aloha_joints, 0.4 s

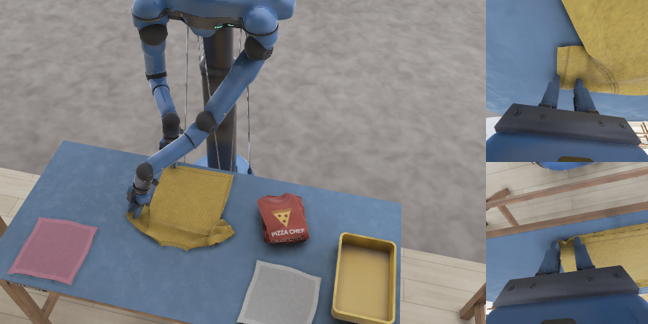R joints -30 -30 125 -9 -80 31, 295 -131 17, 31 0 -95, 1 100 0, 29. L joints -40 40 40 -1 -56 1, 586 -203 20, 32 -25 -91, 62 78 0, 29. Torso joints 686. Base. Camera 1587 454 1691, -63 -12 -77, -21 98 1
[-0.694, 0.692, 0.707, -0.009, -0.979, 0.024, 0.31, -0.524, -0.525, 2.185, -0.160, -1.392, 0.541, 0.31, 0.686, 0.000, 0.000, 0.000]

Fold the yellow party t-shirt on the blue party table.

[-0.693, 0.702, 0.678, -0.009, -0.960, 0.023, 0.14, -0.522, -0.526, 2.177, -0.160, -1.382, 0.541, 0.14, 0.686, 0.000, 0.000, 0.000]
